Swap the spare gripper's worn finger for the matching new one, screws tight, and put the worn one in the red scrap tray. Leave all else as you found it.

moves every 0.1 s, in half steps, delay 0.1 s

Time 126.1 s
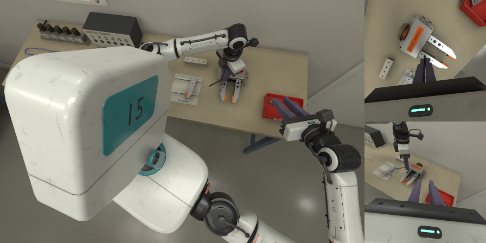C573 R580651315488557581599500514025e586634188 L541689360500600500546500411005e467634354

L500502500500498500500
L503496499500484500500
L503492497500464500500
L503492497500434500500e503492497
L506496495500406500500e501490496
L508498496500394500500
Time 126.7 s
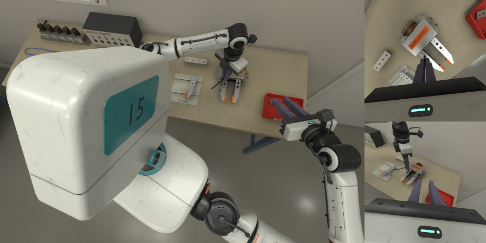C573 R580651315488557581599500515025e586634189 L541688360500600500570500428005e467633354

L508498496500394500500
L506500500500394500500
L508500502500392500500
L508500500500392500500
L508500502500392500500e509500492
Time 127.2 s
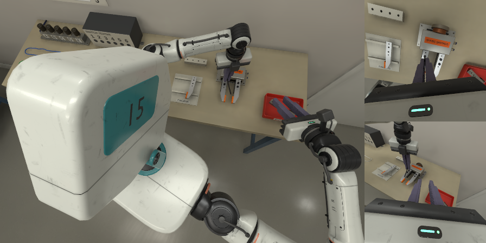C573 R580651315488557581599500515025e586634189 L543687359500600500597500523005e469634352

L505500504500394500500e508498494
L505500506500394500500
L504500508500392500500
L501502509500392500500e503500497
L500500508500394500500e500496500
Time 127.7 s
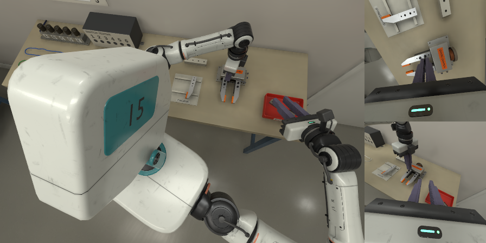C573 R580651315488557581599500515025e586634189 L545687360500600500530500596005e472634350

L500498508500394500500e498496499
L498500508500392500500
L496500507500392500500
L494500506498392499500
L492500504498392499500
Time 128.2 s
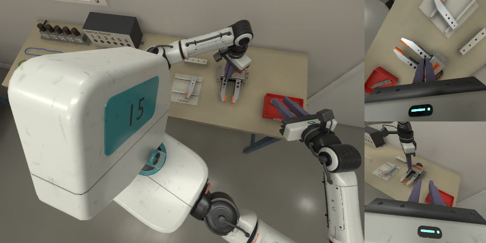C573 R580651315488557581599500515025e586634189 L544687363500600500425500567005e471635351

L492500504500394500500
L493500502500394500500e493502508
L492500500500392500500
L492500498500392500500
L493502496500394500500
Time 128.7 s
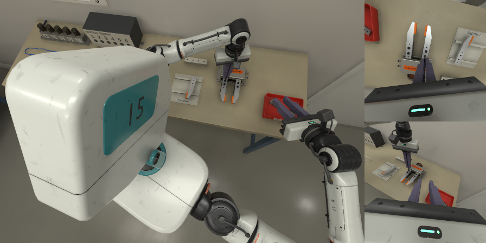C573 R580651315488557581599500515025e586634188 L542687363500600500402500479005e470636352

L493502496500400500500e491504508
L497506497500438500500
L500508500500488500500
L504506501500544500500
L505504504500590500500
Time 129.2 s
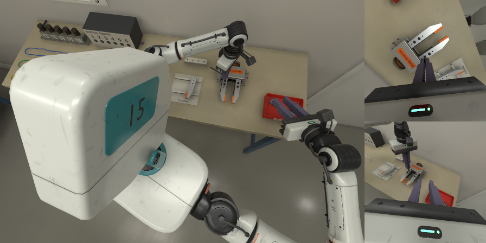C573 R580650315488557581599500515025e587635189 L541689363500600500432500427005e468638353

L508502502500608500500
L508502500500610500500
L509500499500610500500
Re500498500 L509500497500610500500e509488492
L508500496500610500500e510488495
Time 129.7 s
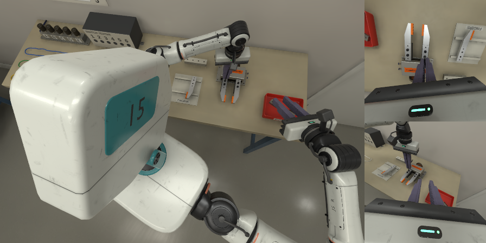C573 R580651315488557581599500515025e587635189 L543689363500600500401500510005e470637352

L508500494500610500500
L507500492500610500500
L505500491500610500500
L503500490498612499500e500492500
L501500490497612501500
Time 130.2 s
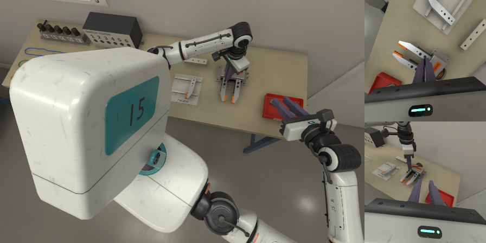C573 R580651315488557581599500515025e587635189 L545689362500600501461500592005e471635350

L499500491500610500500
L497500491500610500500
L496500492500610500500
L494500494500610500500
L494500494500610500500e494496506
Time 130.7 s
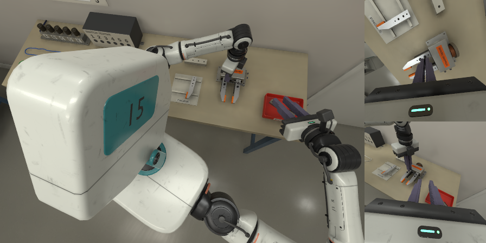C573 R580651315488557581599500515025e586634189 L544689360500600500562500578005e471635351

L493500496499608502500e490490505
L492500498500608500500
L492500500498610499500
L493500502500610500500
L492500504500610500500
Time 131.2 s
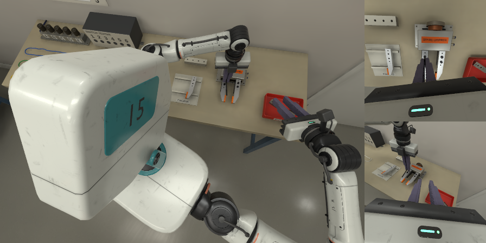C573 R580651315488557581599500515025e587634189 L542689359500600500599500484005e468634353

L494500505500610500500
L496500505500602500500e492490504
L497500503500564500500
L499500502500522500500
hold
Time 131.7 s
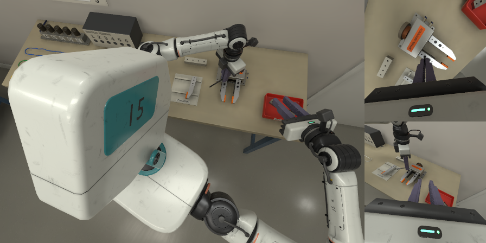C573 R580651315488557581599500515025e587634189 L541689360500600500548500412005e467633355

hold
L501494498500484500500
L503488497500464500500
L504490495500432500500
L506498495500402500500
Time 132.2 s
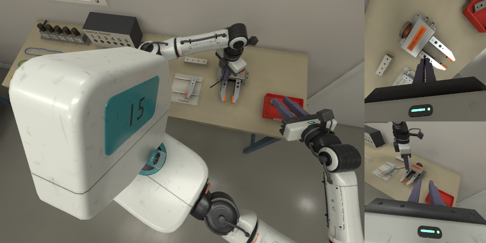C573 R580651315488557581599500515025e587634189 L541688360500600500558500418005e467633354

L508502496500392500500
L507500498500390500500
L506500500500388500500e506496495
L508500500500388500500
L508498502500388500500
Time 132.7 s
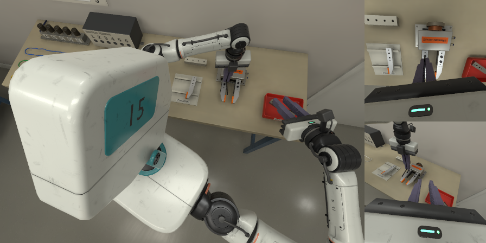C573 R580651315488557581599500515025e587634189 L543688359500600500600500506005e469633353

L508500502500388500500
L506500506500388500500
L506500508499388502500e507496490
L504500508500390500500e508496494
L502500507500390500500
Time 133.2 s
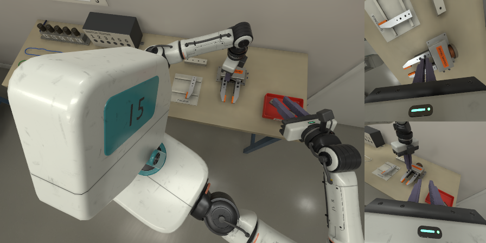C573 R580651315488557581599500514025e586634189 L545688360500600500541500591005e471633350

L500500508500388500500
L497500510500388500500
L496500507500388500500e495502503
L494500506500388500500e492498506
L492500506500388500500e491498508
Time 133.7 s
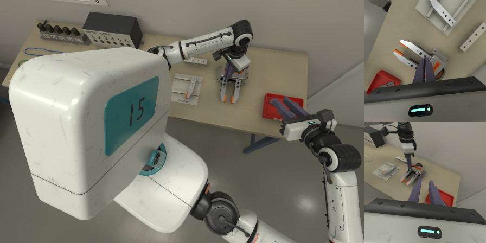C573 R580651315488557581599500515025e587635189 L544688362500600500439500579005e472634350

L492500504498388499500
L491500501498388499500
L492500500500388500500
L492500498500388500500
L492500498500388500500
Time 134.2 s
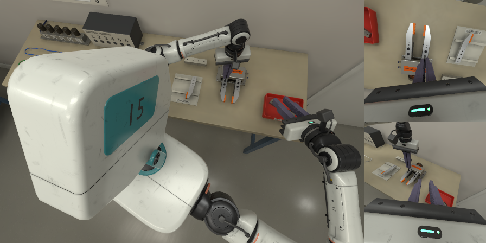C573 R580651315488557581599500515025e586634189 L542687363500600500401500483005e470636352

L493500496500388500500e491502508
L495502494500396500500
L497508495500436500500
L498514499500488500500
L501510503500546500500
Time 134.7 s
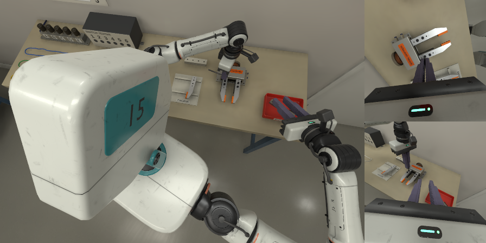C573 R580651315488557581599500515025e587634189 L541688362500600500454500411005e468638353

L505506504500592500500
L507502504500612500500
L510502503500616500500
L510502501500616500500
L511502499500616500500e511488493
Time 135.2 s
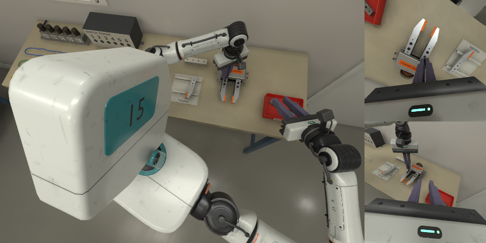C573 R580651315488557581599500515025e587634189 L542689363500600500404500471005e469637353

L509502497500616500500e510488495
Re500500500 L508502494500614500500e506492494
L506502494500614500500e506496495
L507502492500616500500e506496495
L505502491500616500500e505496497
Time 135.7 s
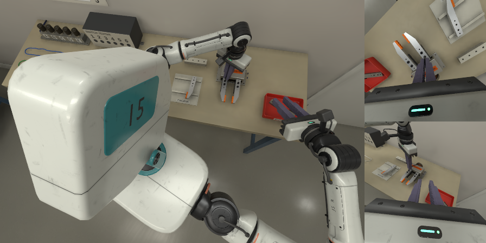C573 R580651315488557581599500515025e587634189 L544690363500600500432500573005e471635351

L503502490500614500500e500498500
L499502489500614500500e499500504
L499502491498616499500e499500504
L497502491497616501500e495498503
L494502492500614500500
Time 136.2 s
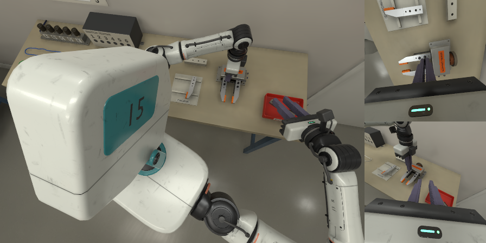C573 R580651315488557581599500515025e586634189 L545690360500600500536500593005e471634351

L494502494500614500500
L493502496498614499500
L492502498500614500500
L492502500500616500500
Re500502500 L491502501500616500500e491494508
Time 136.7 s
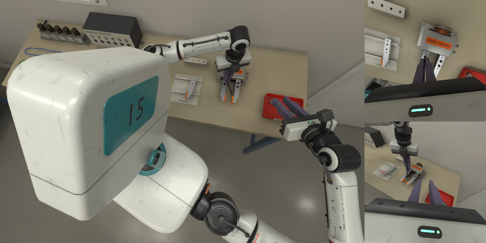C573 R580651315488557581599500515025e586634189 L543690359500600500600500509005e469635353

L492502504500614500500e491494508
L494502505500614500500
L496502507500606500500
L497502503500566500500
L499502502500522500500
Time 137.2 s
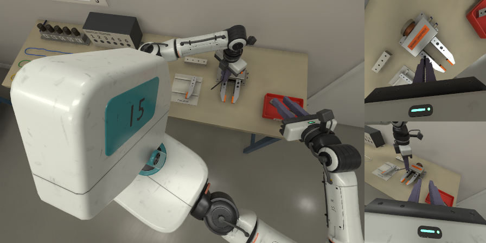C573 R580650315488557581599500515025e587635189 L541690360500600500554500416005e467634355

hold
hold
L503494499500484500500
L503486497500462500500
L504486495500430500500e503488497
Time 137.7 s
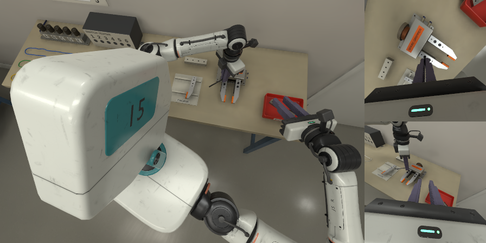C573 R580651315488557581599500515025e587635189 L541689360500600500550500413005e467634355

L506494495500402500500e506492495
L508500496500390500500
L507502498500388500500
L508498500500388500500
L508500500500390500500e509496492
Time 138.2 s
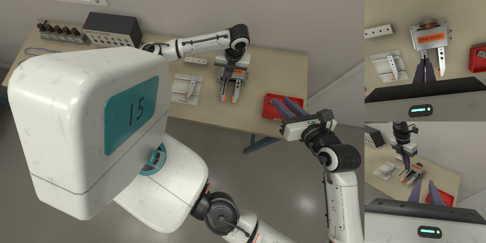C573 R580651315488557581599500514025e586634189 L542688359500600500599500485005e468633353

L508500500500390500500e509496492
L507500504500388500500e509500492
L506500506500388500500e509500492
L506498508500388500500e509498492
L504500508500388500500e504498495
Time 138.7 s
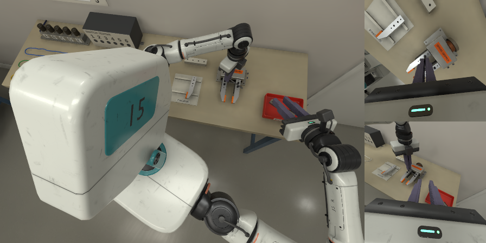C573 R580651315488557581599500515025e587635189 L544688360500600500560500580005e471633351

L501500509500388500500
L500500508500388500500
L498500508500388500500
L496500507500388500500
L494500506500388500500
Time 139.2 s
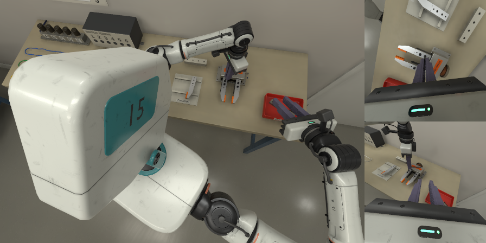C573 R580651315488557581599500515025e587634189 L545688362500600500457500590005e472634350

L492500506498390499500e491504508
L492502504500390500500e487498508
L493500502500388500500
L492500500500388500500
L490500499500388500500
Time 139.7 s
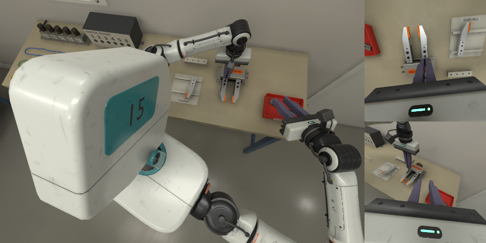C573 R580650315488557581599500515025e587634189 L543688363500600500400500505005e470634352

L492500498500388500500
L494500494498388499500
L494502494500396500500e492508506
L497508497500436500500e494504505
L500512500500486500500e497506501
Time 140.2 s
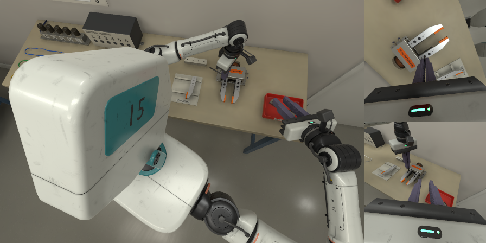C573 R580651315488557581599500515025e587634189 L541688362500600500446500416005e468638353

L503510503500544500500
L505504504500590500500
L507502504500608500500
L508502502500610500500e508486496
L508502500500610500500
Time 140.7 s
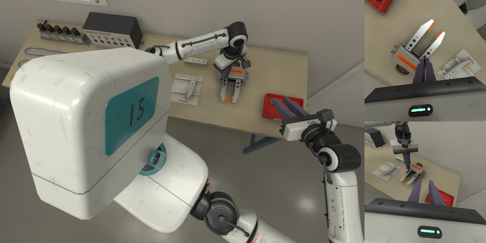C573 R580651315488557581599500515025e587635189 L541690363500600500414500450005e469638353

L509502499500610500500
L509502497500610500500
L508502496500610500500
L508502494500610500500
L507502492500610500500e504492495
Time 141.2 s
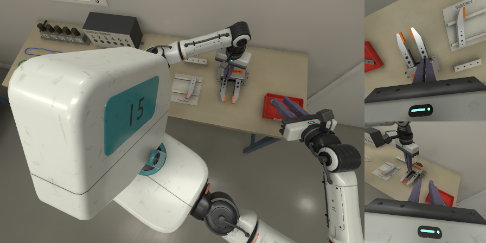C573 R580651315488557581599500515025e586634189 L544690363500600500420500560005e471636351

L505502491500610500500e503492499
L503502490498610499500e500498500
L501502490497610501500e501498498
L499502491500610500500
L497502491500612500500
